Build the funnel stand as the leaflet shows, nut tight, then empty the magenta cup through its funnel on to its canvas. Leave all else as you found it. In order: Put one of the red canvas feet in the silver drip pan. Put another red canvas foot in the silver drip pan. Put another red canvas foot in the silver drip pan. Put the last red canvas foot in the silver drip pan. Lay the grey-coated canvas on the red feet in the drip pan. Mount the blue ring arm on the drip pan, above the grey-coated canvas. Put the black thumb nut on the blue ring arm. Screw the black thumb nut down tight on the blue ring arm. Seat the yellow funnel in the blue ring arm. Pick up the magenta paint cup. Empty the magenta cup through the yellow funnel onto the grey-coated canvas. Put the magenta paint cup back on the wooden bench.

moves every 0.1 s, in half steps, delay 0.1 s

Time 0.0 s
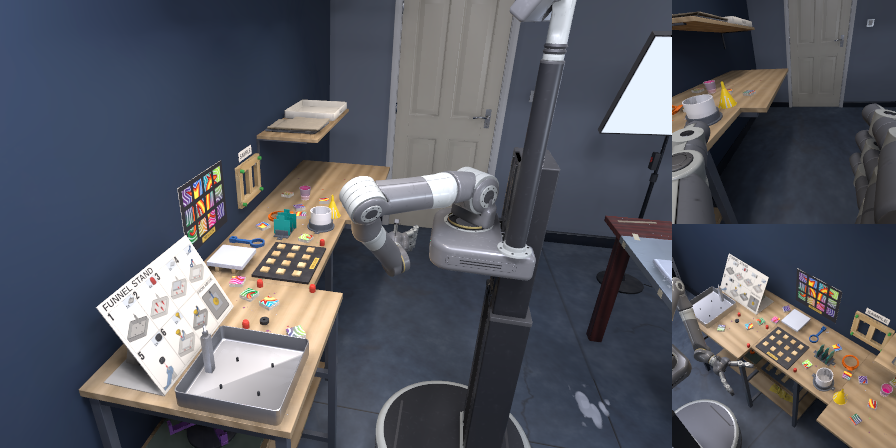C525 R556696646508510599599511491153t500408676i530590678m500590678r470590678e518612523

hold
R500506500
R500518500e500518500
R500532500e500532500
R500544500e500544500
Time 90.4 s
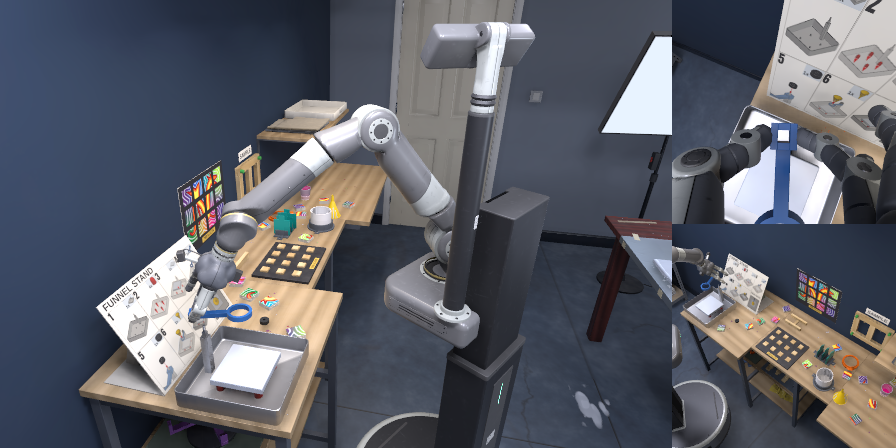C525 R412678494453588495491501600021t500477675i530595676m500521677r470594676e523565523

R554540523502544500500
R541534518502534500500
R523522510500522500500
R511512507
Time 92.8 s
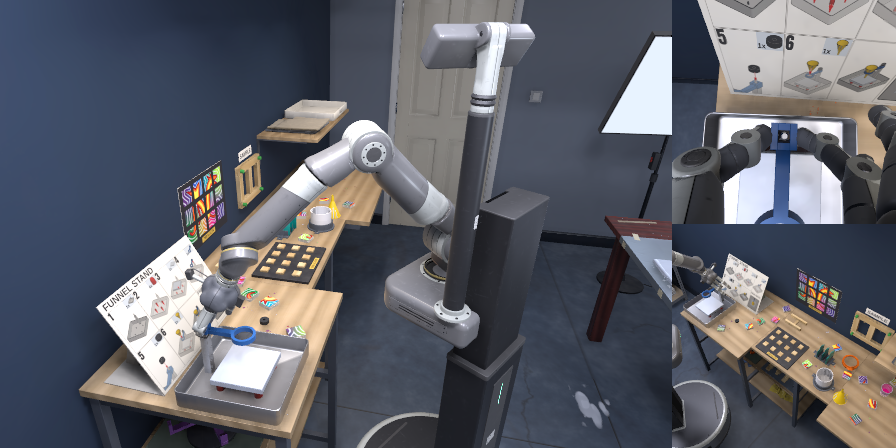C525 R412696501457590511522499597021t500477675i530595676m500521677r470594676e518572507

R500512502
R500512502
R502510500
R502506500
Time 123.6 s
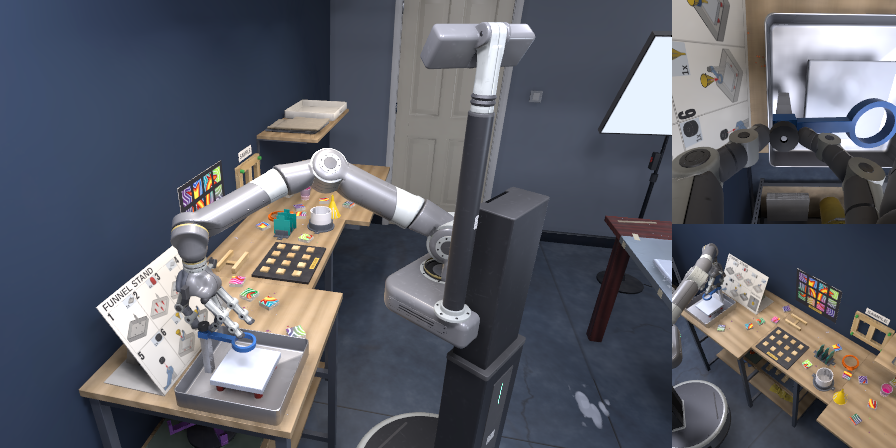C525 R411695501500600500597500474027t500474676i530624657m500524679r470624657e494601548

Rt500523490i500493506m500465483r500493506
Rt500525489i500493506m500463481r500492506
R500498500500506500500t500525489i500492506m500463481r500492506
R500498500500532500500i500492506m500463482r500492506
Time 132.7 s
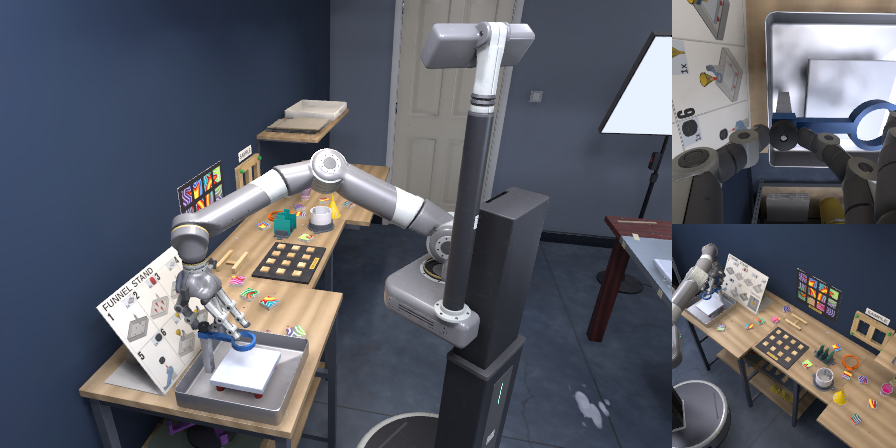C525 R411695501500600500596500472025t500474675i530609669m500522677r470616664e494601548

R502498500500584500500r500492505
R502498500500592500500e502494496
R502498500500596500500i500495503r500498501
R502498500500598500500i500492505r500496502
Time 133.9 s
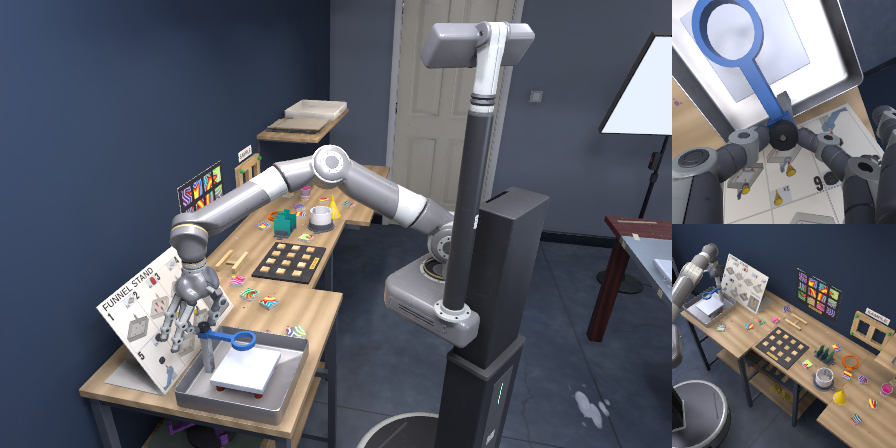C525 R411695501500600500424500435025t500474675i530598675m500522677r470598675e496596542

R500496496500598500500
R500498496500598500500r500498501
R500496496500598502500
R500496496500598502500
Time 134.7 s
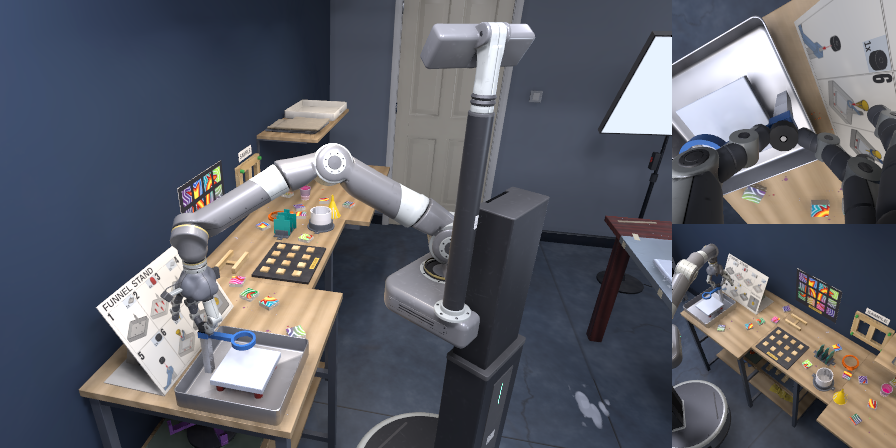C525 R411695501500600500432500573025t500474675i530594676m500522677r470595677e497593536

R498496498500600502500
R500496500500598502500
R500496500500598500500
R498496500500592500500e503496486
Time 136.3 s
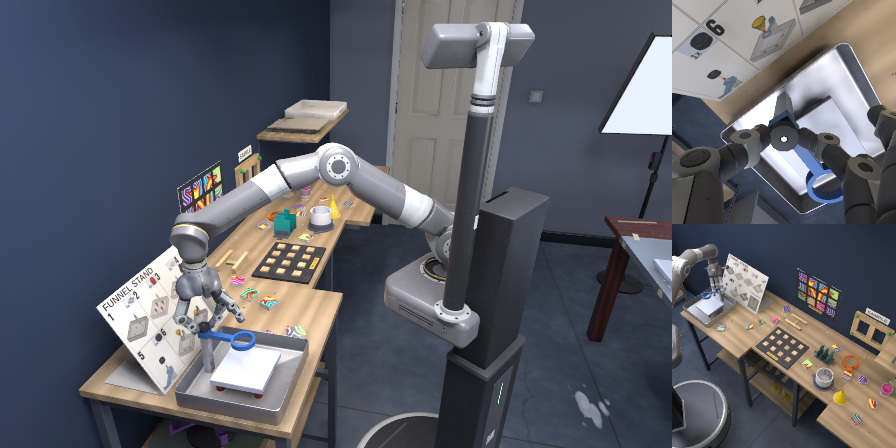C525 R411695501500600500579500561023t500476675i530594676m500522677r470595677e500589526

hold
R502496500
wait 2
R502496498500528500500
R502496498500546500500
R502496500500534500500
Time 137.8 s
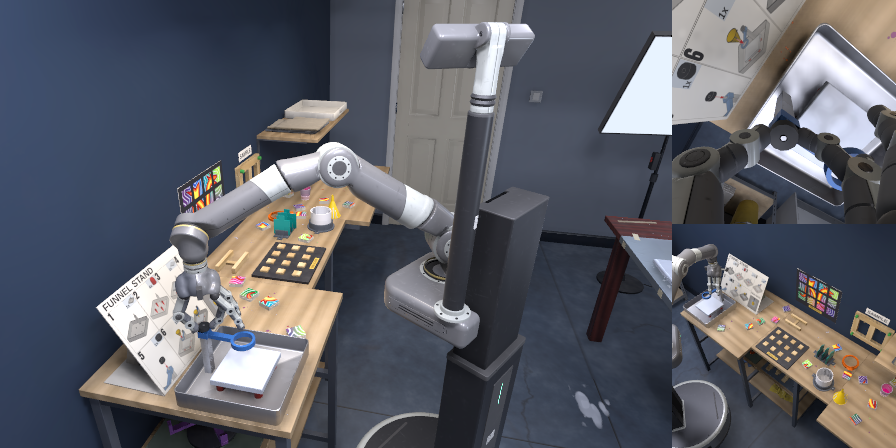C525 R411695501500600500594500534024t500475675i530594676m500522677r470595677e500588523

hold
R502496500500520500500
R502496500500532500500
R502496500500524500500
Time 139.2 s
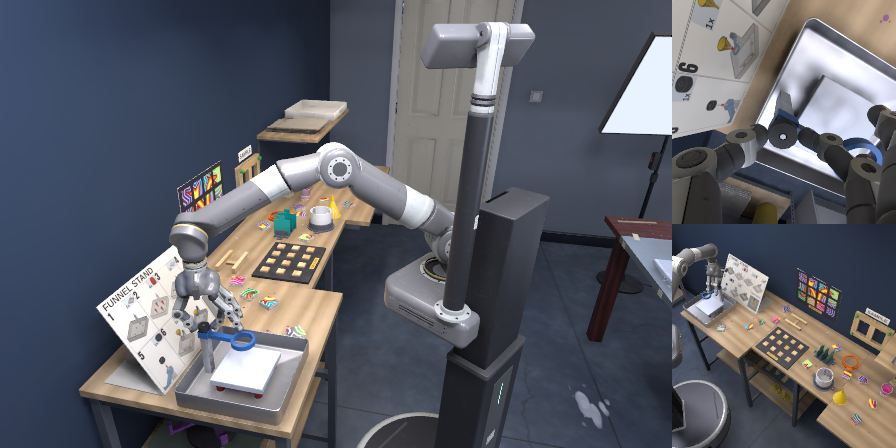C525 R411695501500600500598500520032t500471676i530594676m500526678r470595677e500588522

Rt500496500r500516490
R500500498t500499500i500514490r500513491
Ri500511492r500511491
Ri500509493r500510492
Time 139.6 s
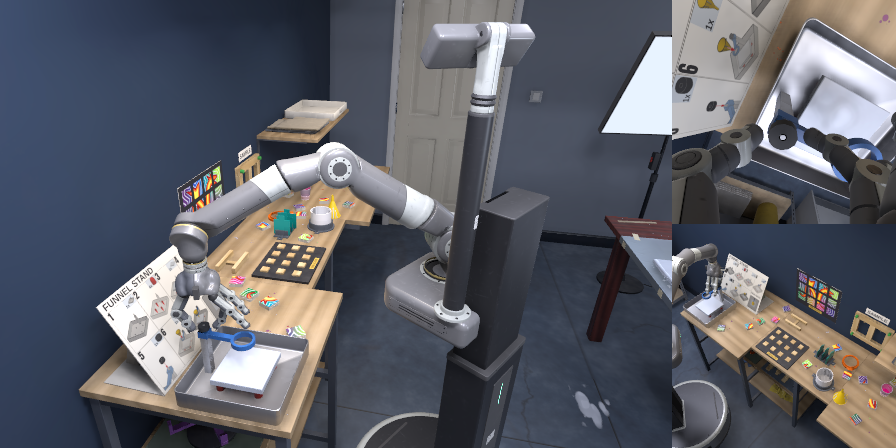C525 R411695501500600500598500520043t500466676i530614665m500532678r470614666e500588522

Ri500506495
hold
Rr500503497
hold
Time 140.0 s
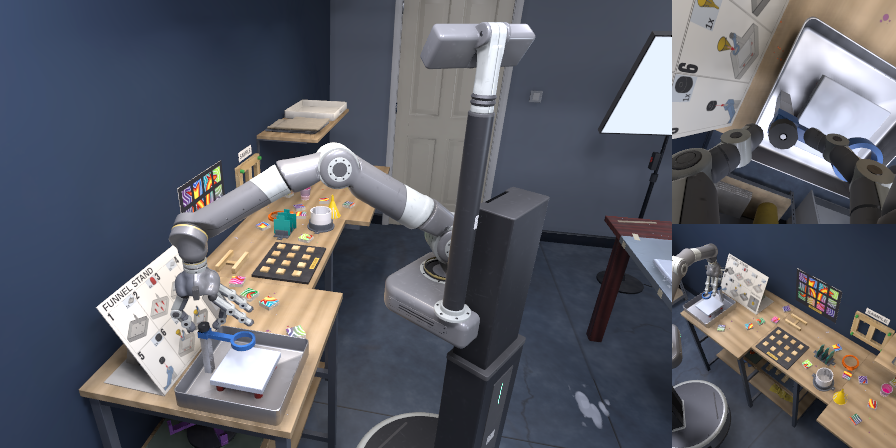C525 R411695501500600500598500520043t500466676i530624657m500532678r470623659e500588522

hold
R500500502r500504497
hold
R500500502r500502498
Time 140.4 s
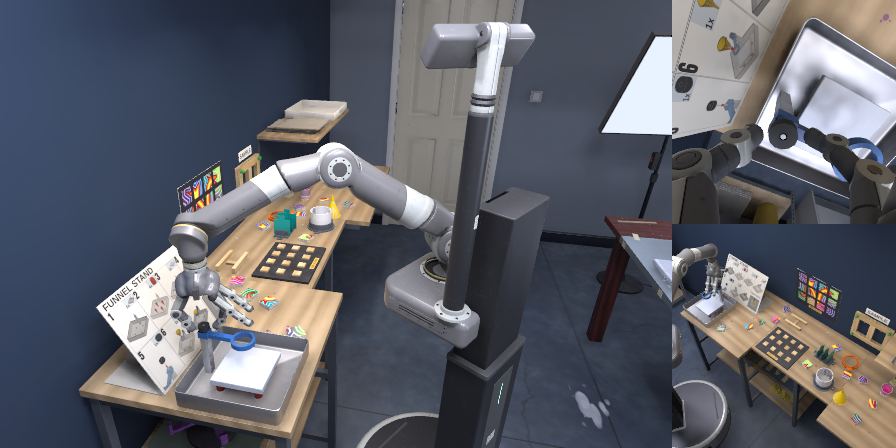C525 R411695501500600500598500520043t500466676i530625657m500532678r470622659e500588522

hold
hold
R500500500500470500500t500501500m500499500e499502516
R500500500500438500500
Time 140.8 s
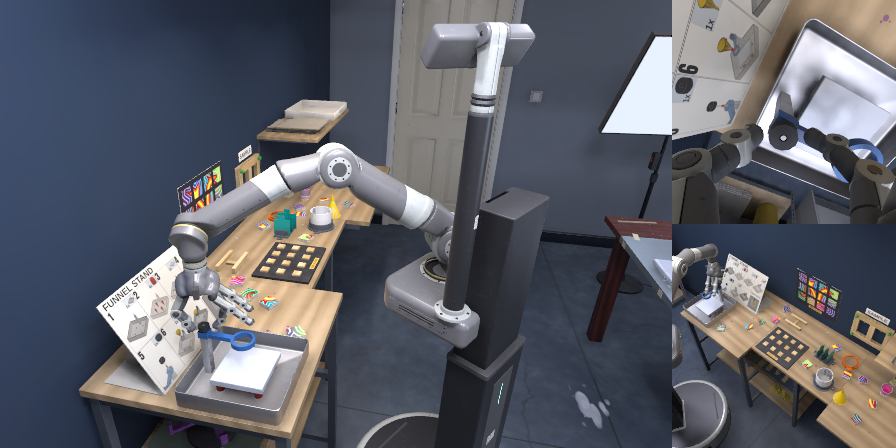C525 R411695501500600501597500523043t500466676i530625657m500532678r470624657e500589522

R500500502498418500500
R500498500498408500500
R500498500500418500500
R500500500500436500500
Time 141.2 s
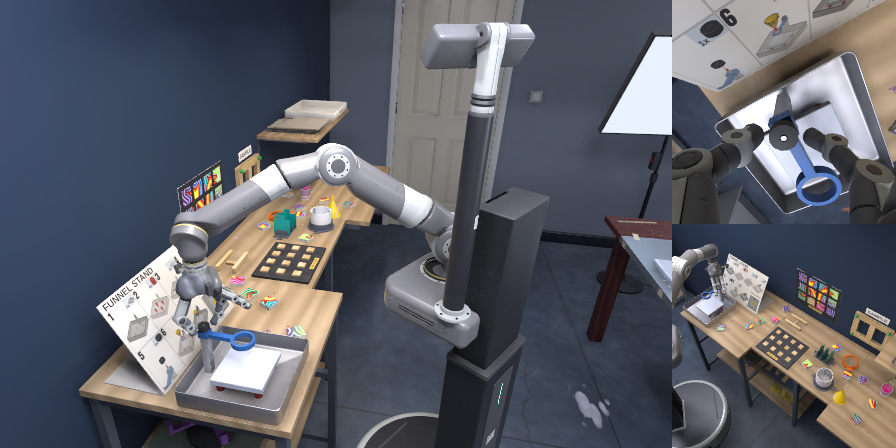C525 R411695501500600500564500577042t500466676i530625657m500531678r470624657e499589527

R500500500500464500500
hold
hold
hold
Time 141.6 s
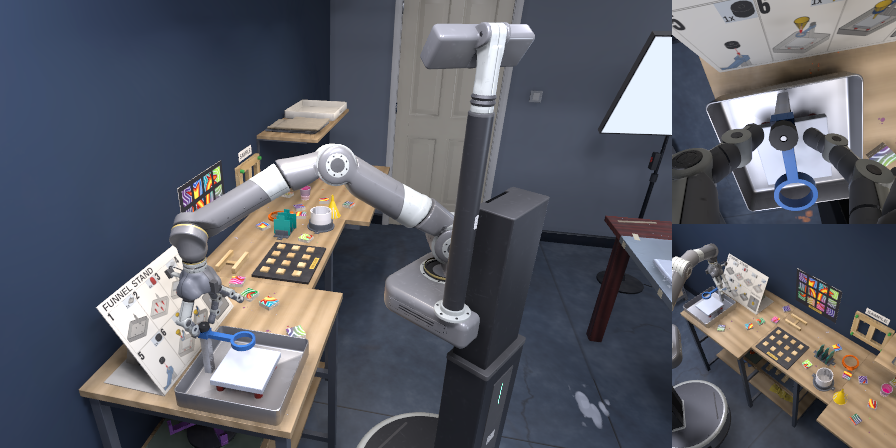C525 R411695501500600500545500589042t500466676i530625657m500531678r470624657e499590528

hold
hold
R502500498
hold
R500500500
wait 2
Rt500505500m500495500
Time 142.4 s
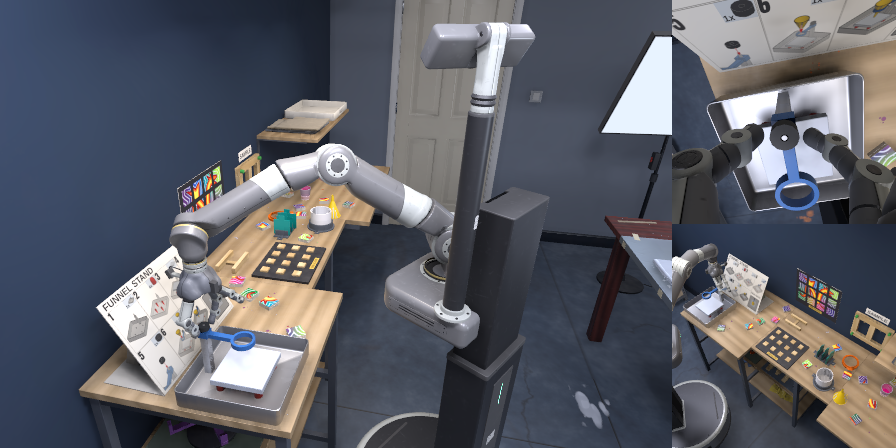C525 R411695501500600500546500589042t500466676i530625657m500531678r470624657e499590528

hold
R500500502t500505500m500495500
Rt500505500m500495500
Rt500505500m500495500
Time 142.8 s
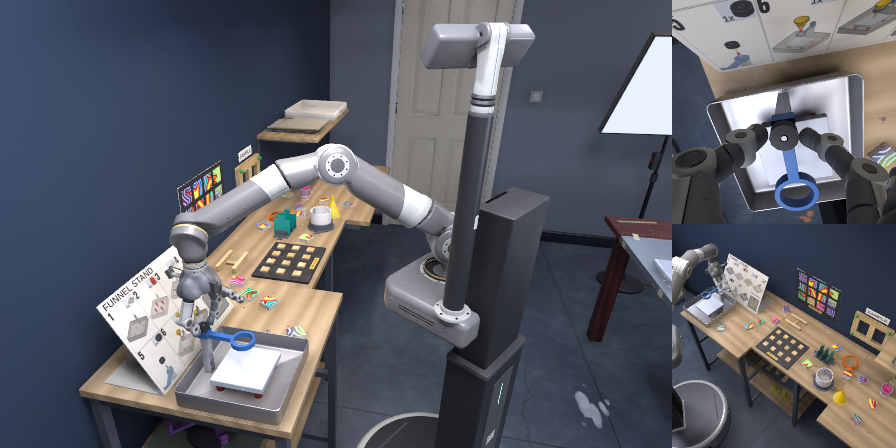C525 R411695501500600500546500589032t500471676i530625657m500526678r470624657e499590528

Rt500505500m500495500
Rt500505499i500499501m500493498
Rt500514495i500495505m500479492r500494505
Rt500523490i500493506m500466483r500493506
Rt500525489i500493506m500463481r500492506
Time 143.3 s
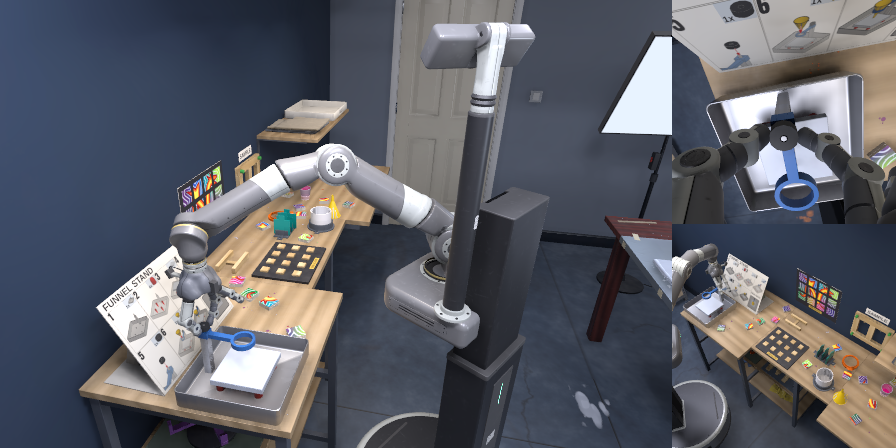C525 R411695501500600500546500589026t500474676i530624658m500523678r470623658e499590528

R500498500500516500500t500525489i500492506m500462481r500492506
R500498500500544500500i500492506m500463482r500492506
R500498500500562500500i500492506r500492505
R502498500500566500500i500492505r500492505e503496492
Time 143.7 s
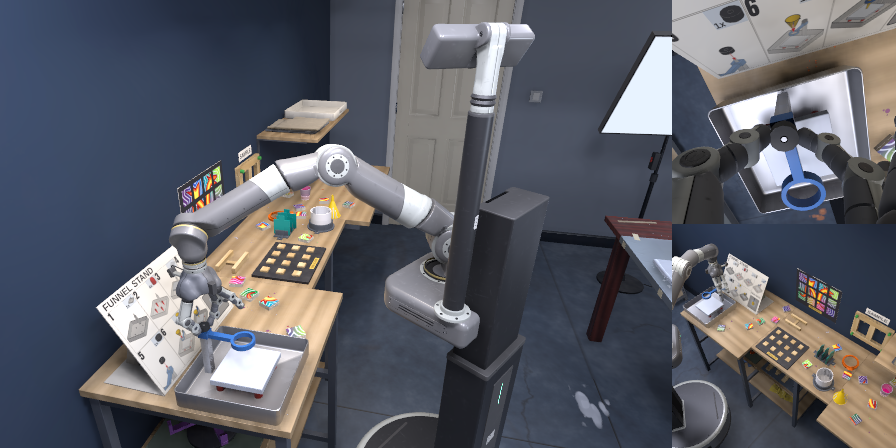C525 R411695501500600500558500581025t500475675i530614666m500523678r470613666e499590527

R502498498500550500500i500492505m500462481r500492505
R505498494498524500500r500492505
R503498494i500494503r500492505
hold
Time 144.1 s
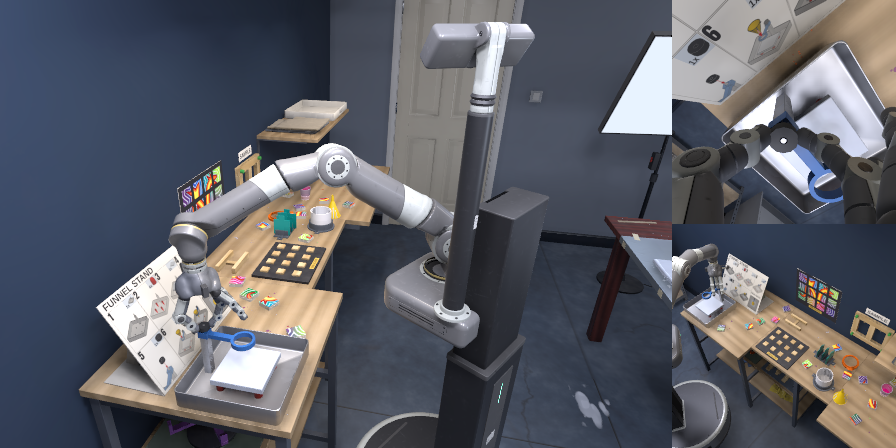C525 R411695502500600500582500557023t500476675i530605672m500522677r470603672e499589526

Ri500496502m500463482
R503498494500510500500i500495502r500499500
R503498494500524500500
R505498494500534500500
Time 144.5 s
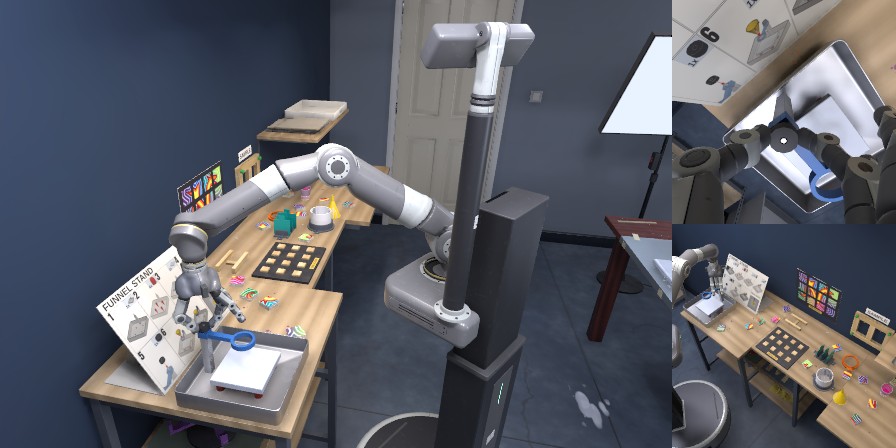C525 R411695502500600500584500555023t500476675i530599675m500522677r470598676e499589526

R505498494498540502500t500524490i500498501r500498501
R503498494498532502500
R502498498500516500500
hold
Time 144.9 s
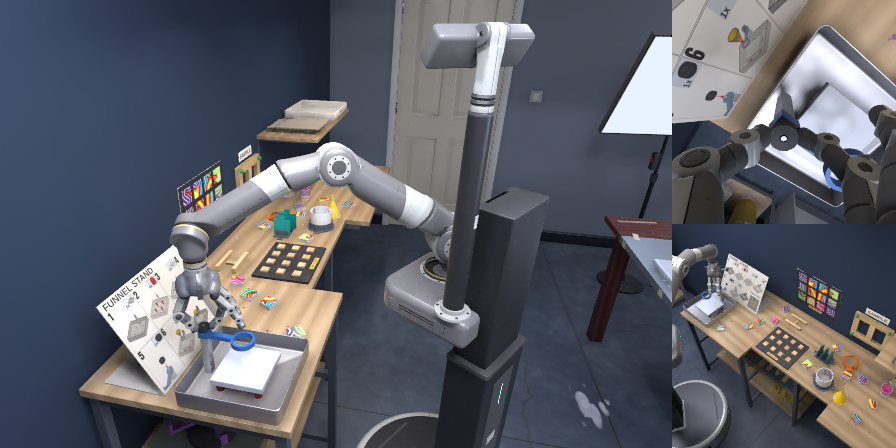C525 R411695501500600500594500533023t500476675i530595676m500522677r470596676e500589524

R502498498
hold
R502498498498506500500t500513496m500480493
Rt500501500m500499500
Rt500499500m500501500
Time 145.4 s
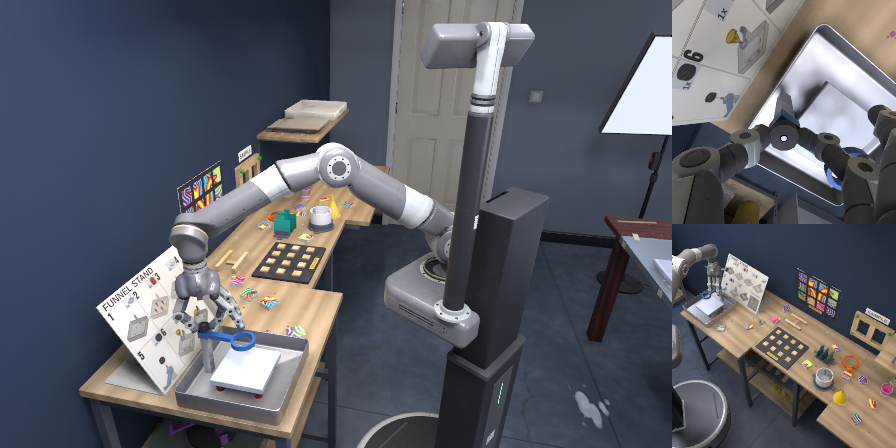C525 R411695501500600500595500533024t500475675i530595676m500522678r470596676e500589524

Rt500498500m500502500
Rt500497499m500503499
Rt500493500i500508496m500507500r500508496
Rt500492500i500517491m500507500r500517490
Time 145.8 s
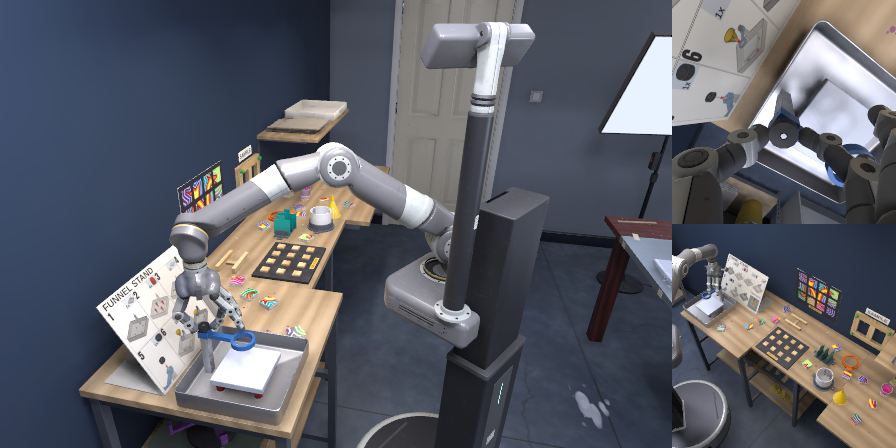C525 R411695501500600500595500531030t500472676i530595676m500525678r470596676e500588524

Rt500495500i500517490r500521487
Ri500516489m500502500r500518487
Ri500514489r500512490
Ri500511492r500508494
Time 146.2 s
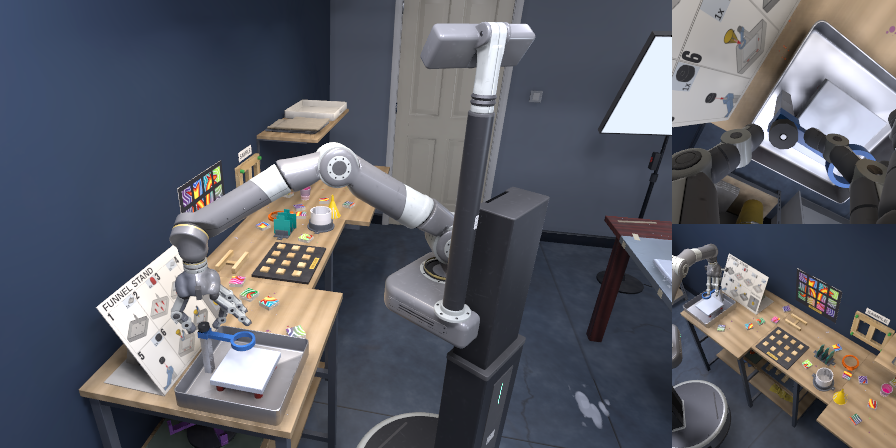C525 R411695501500600500595500530043t500466676i530613666m500532678r470616664e500588524

Ri500507495
hold
Rr500501499
Ri500501499
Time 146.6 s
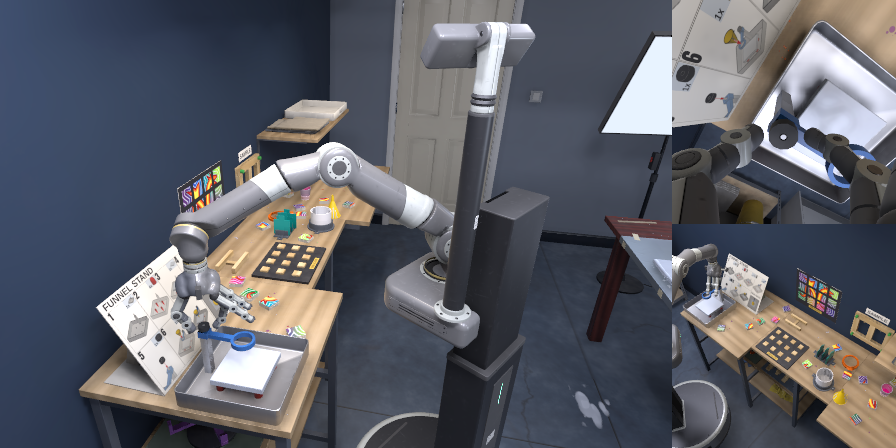C525 R411695501500600500595500530043t500466675i530624658m500532678r470624657e500588524

R500496500
R500488500
R500474500
R500458500
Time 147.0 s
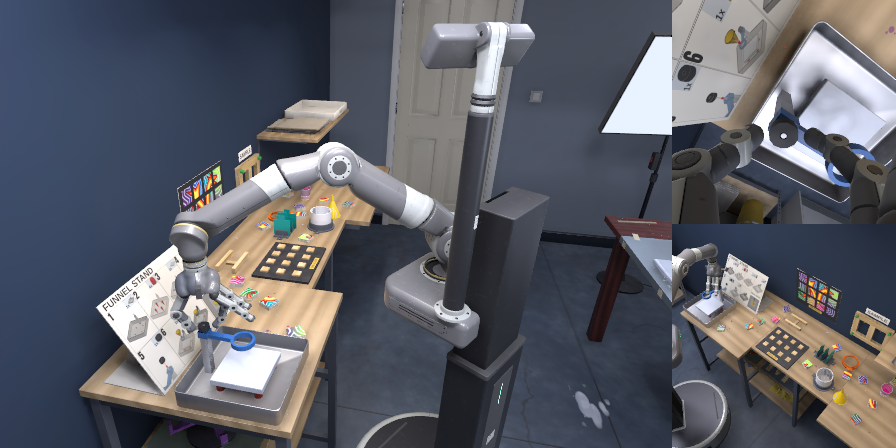C525 R411694501500600500595500530043t500466675i530623659m500532678r470625657e500588524

R500448500
R502442500
R502448500
R500462500
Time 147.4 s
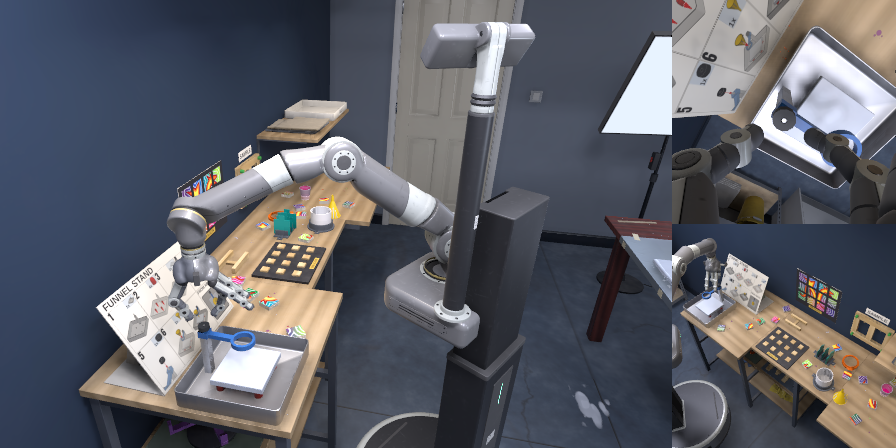C525 R411683501500600500595500530043t500466675i530623658m500532678r470625657e503584523

R498478500
R500492500
hold
hold
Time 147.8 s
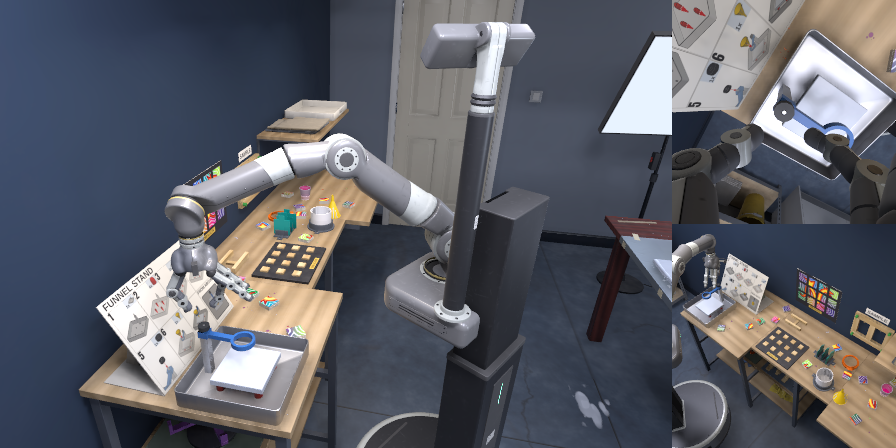C525 R411677501500600500595500530043t500466675i530623658m500532678r470625657e504583523

hold
B500500498
B500500491
B500500480
R500500504 B500500468
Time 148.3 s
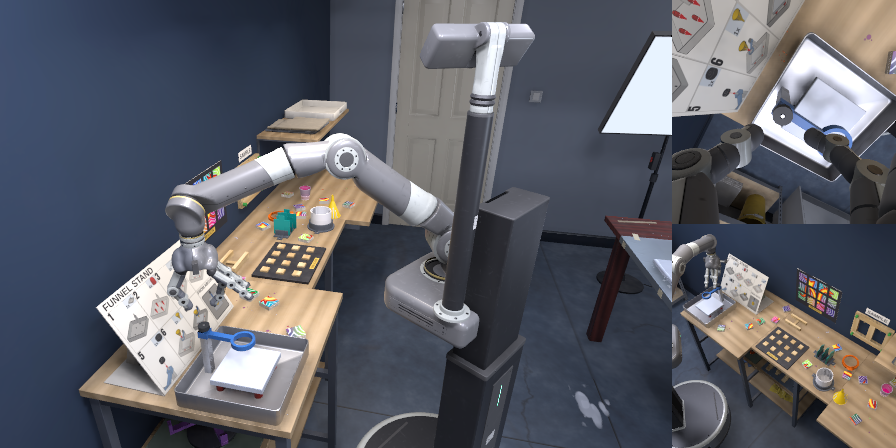C525 R411678504500600500596500529043t500466675i530623658m500532678r470625657e504583524

B500500458
R502498504 B500500450
R502498502 B500500442
B500500436
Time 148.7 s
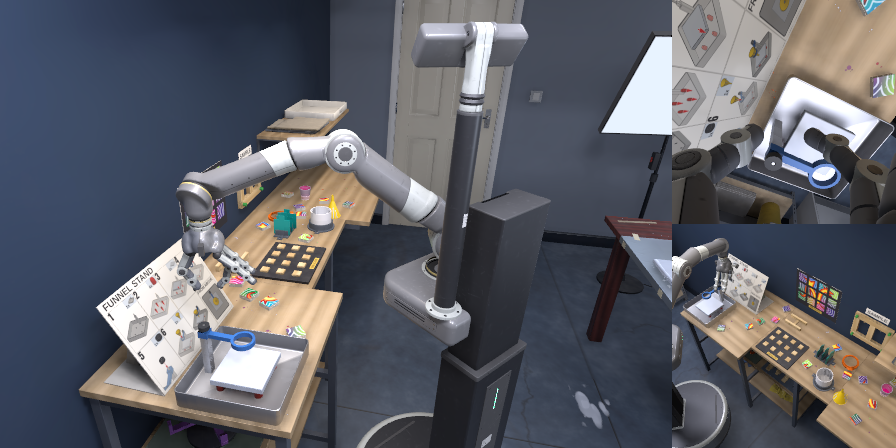C525 R410677529500600500599500515043t500466675i530623658m500532678r470625657e505583535

R500500502 B500500430
B500500426
B500500424
B500500423
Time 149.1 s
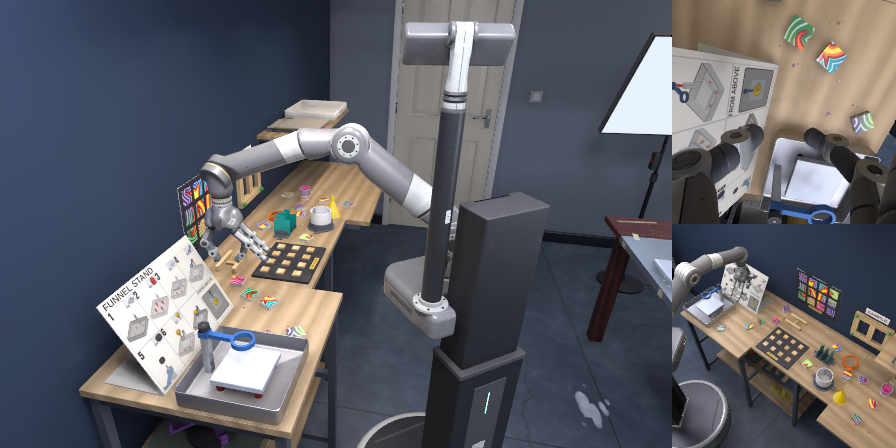C525 R417678569500600500600500493043t500466675i530623658m500532678r470625657e510583553

R502500500 B500500424
B500500425
B500500429
B500500435
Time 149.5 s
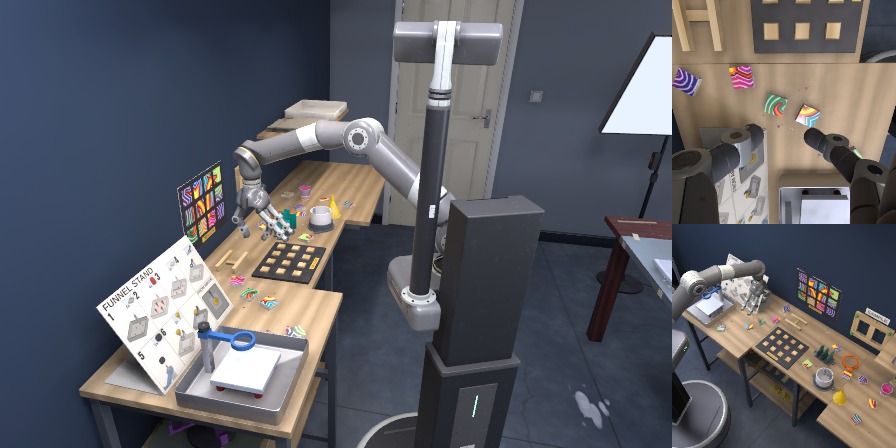C525 R433678609500600500595500470043t500466675i530623658m500532678r470625657e520583571

B500500441
B500500448
R500498498 B500500456
R498498498 B500500466
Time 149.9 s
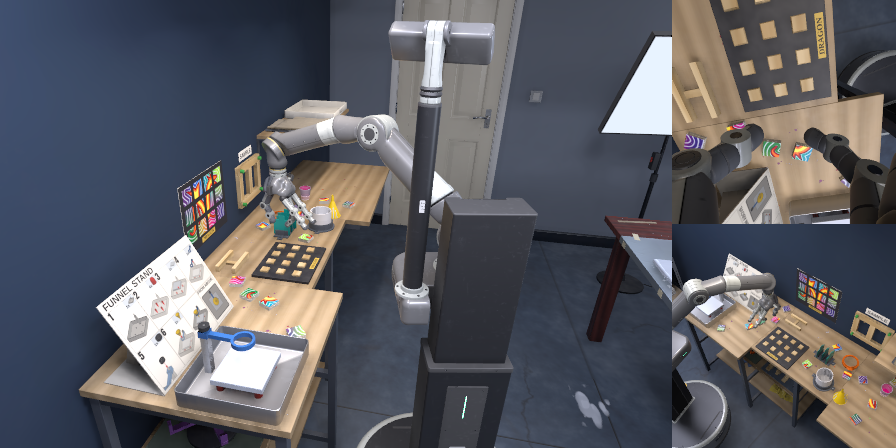C525 R451678635500600500589500454043t500466675i530623658m500532678r470625657e531583583

B500500477
R498500498 B500500488
R498500496 B502500496
B508500500
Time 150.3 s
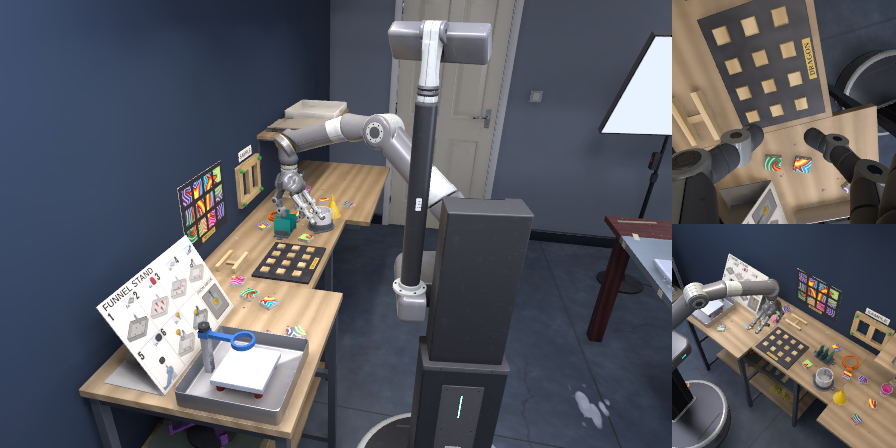C525 R458677643500600500586500448043t500466675i530623658m500532678r470625657e536583587

B516500501
B525500501
B534500500
B542500500
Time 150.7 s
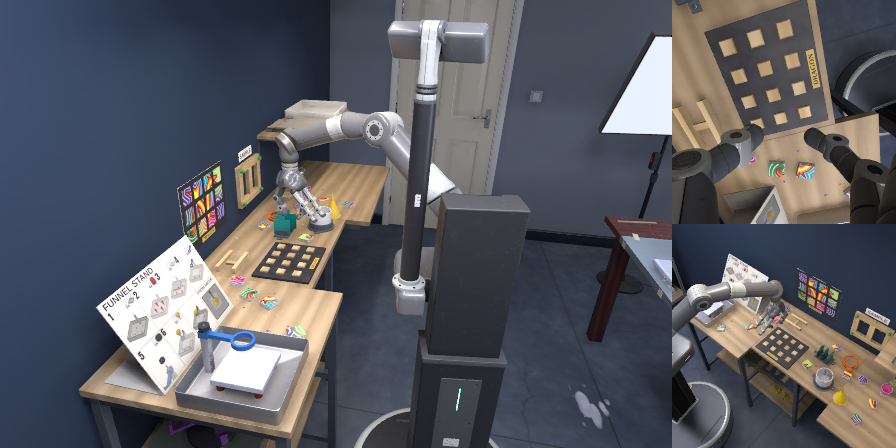C525 R459677651500600500586500448043t500466675i530623658m500532678r470625657e536583594

B548500500
B554500500
B559500500
B563500500
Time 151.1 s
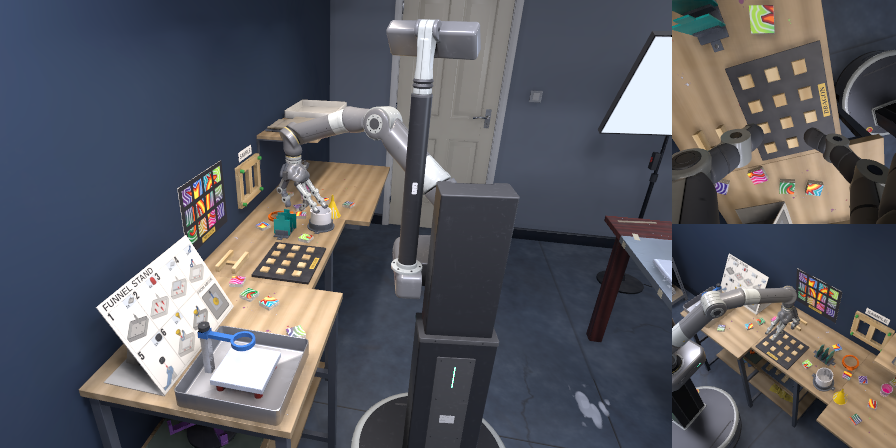C525 R460677673500600500586500448043t500466675i530623658m500532678r470625657e538583615

B566500500
B568500500
B568500500
B566500500
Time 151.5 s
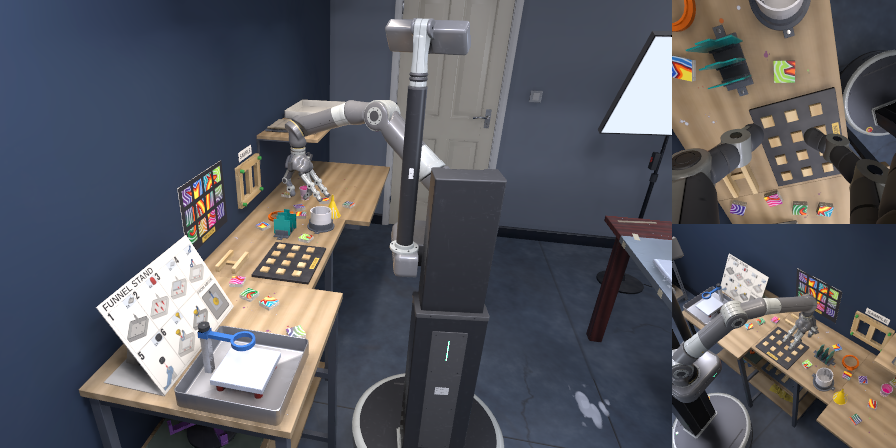C525 R462677703500600500586500448043t500466675i530623658m500532678r470625657e540583644

B564500500
B561500500
B557500500
R500500500 B551500500
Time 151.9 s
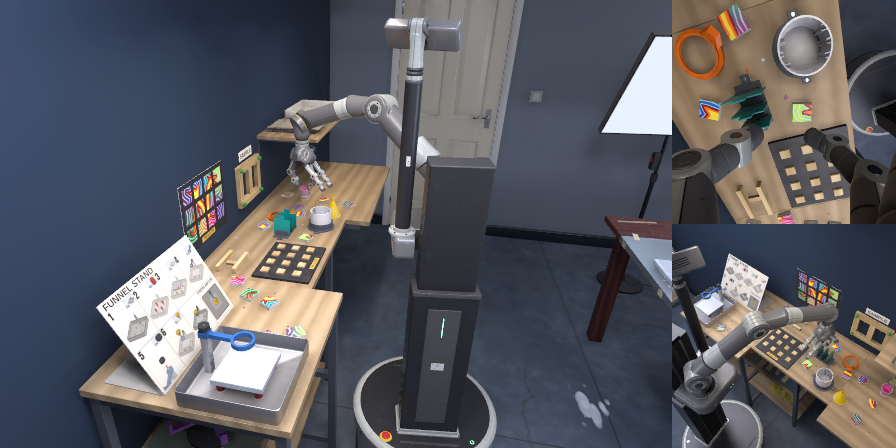C525 R465677731500600500586500448043t500466675i530623658m500532678r470625657e542583673

B544500500
B537500500
B529500500
B520500500
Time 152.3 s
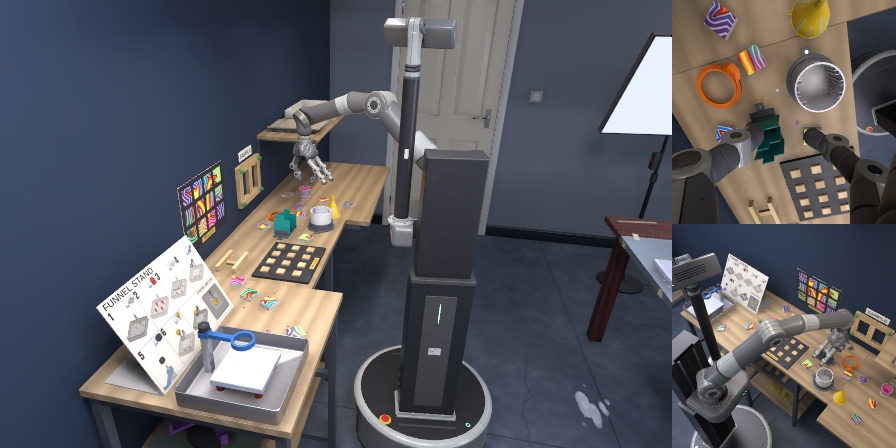C525 R466678750500600500586500448043t500466675i530623658m500532678r470625657e544583693

B511500500
B504500501
B500500507
B500500515
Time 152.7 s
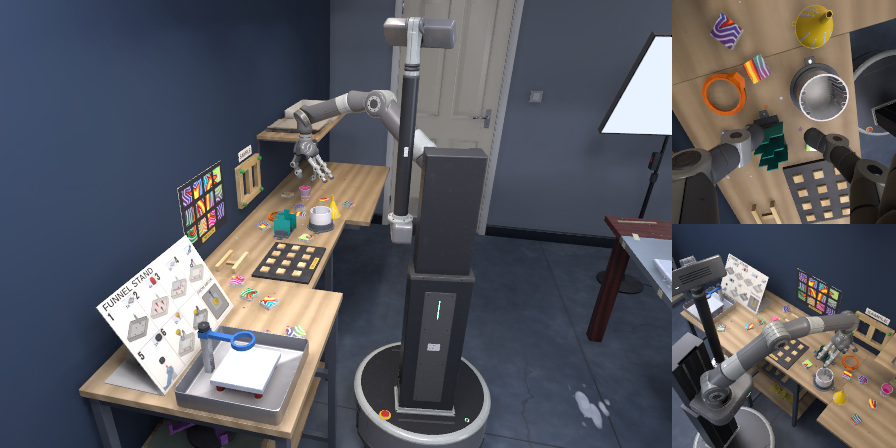C525 R466677754500600500586500449043t500466675i530623658m500532678r470625657e544583699

B500500525
R498500498 B500500533
B500500541
B500500548
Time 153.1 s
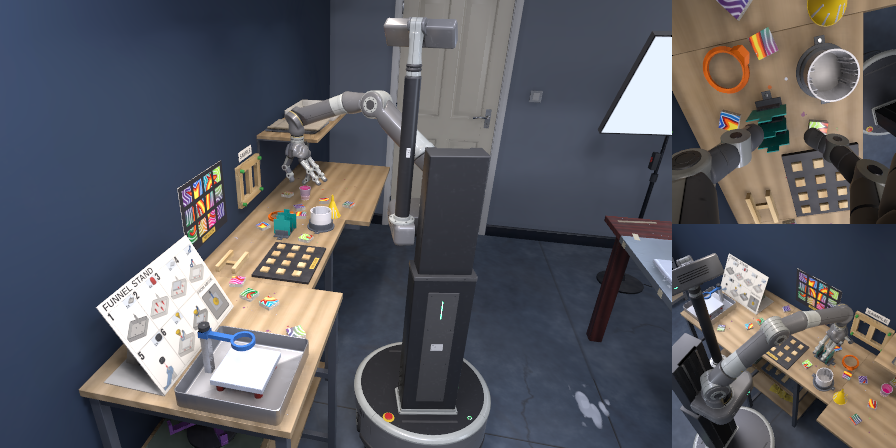C525 R456677742500600500590500456043t500466675i530623658m500532678r470625657e539583695

B500500555
R500500498 B500500561
B500500567
B500500572
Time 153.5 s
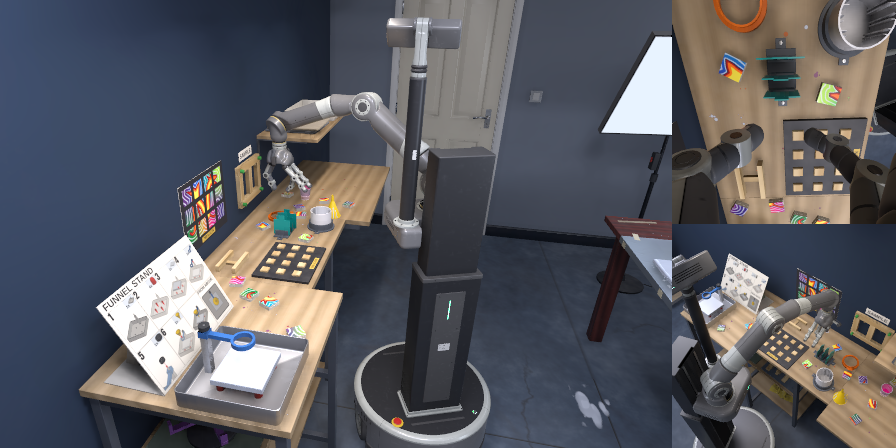C525 R439678715500600500596500473043t500466675i530623658m500532678r470625657e530583684

R500498498 B500500575
B500500577
B500500579
R500500500 B500500579
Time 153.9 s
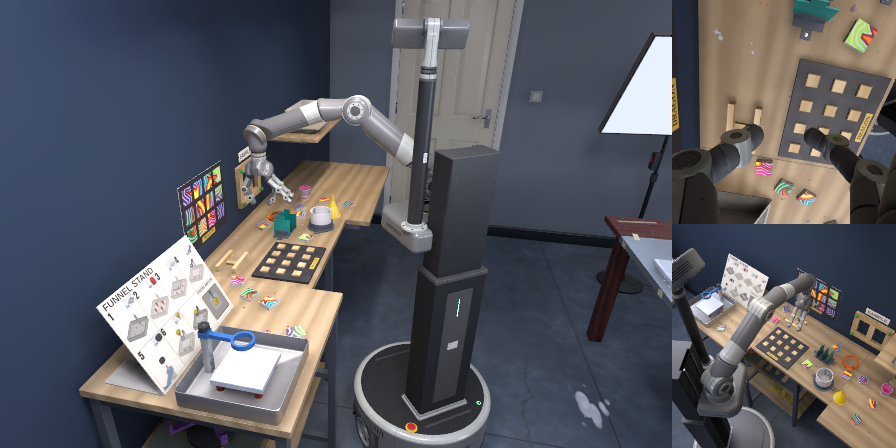C525 R424677674500600500600500496043t500466675i530623658m500532678r470625657e520583666

B500500579
B500500578
B500500576
B500500572
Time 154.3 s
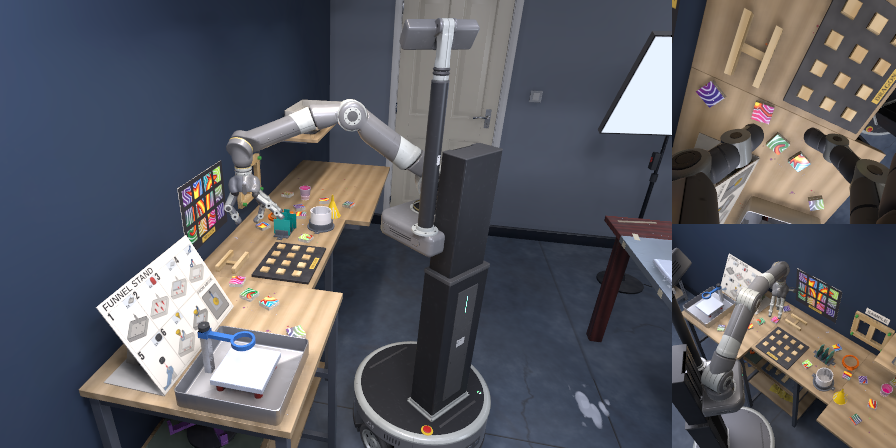C525 R418678630500600500598500520043t500466675i530623658m500532678r470625657e513583646

B500500568
B500500563
B500500557
B500500550
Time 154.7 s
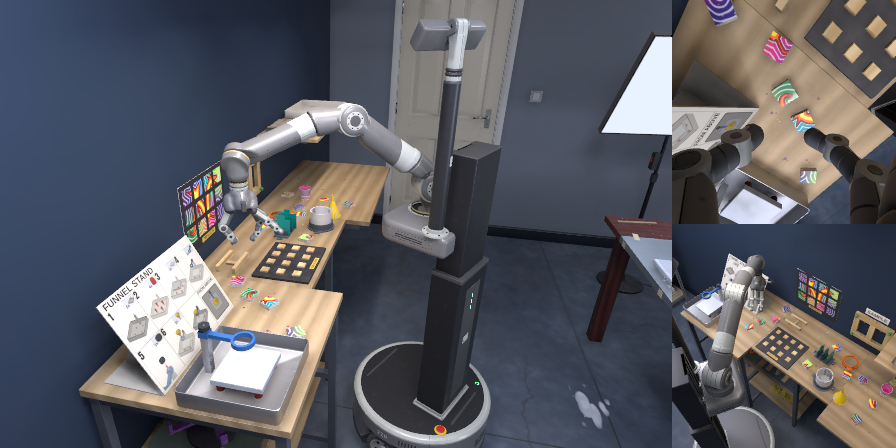C525 R423678593500600500592500540043t500466675i530623658m500532678r470625657e512583627

R500500502 B500500543
R500500504 B500500535
B500500527
R500498504 B500500518
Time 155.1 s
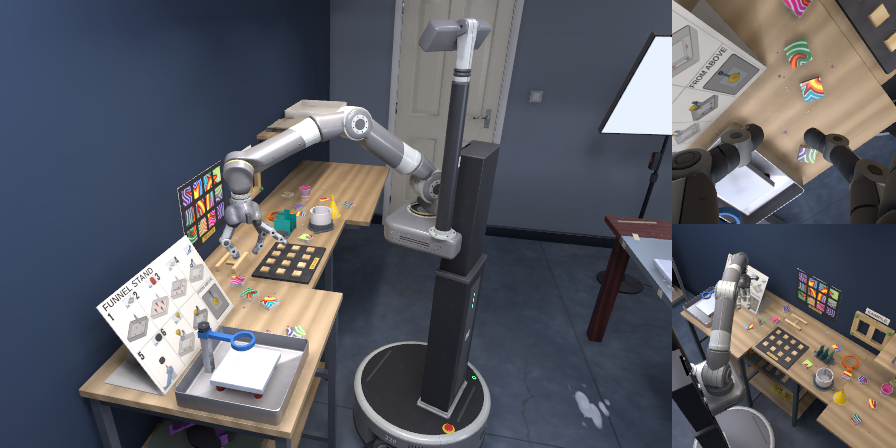C525 R429678572500600500586500551043t500466675i530623658m500532678r470625657e514583616

B500500510
hold
R500500502
hold
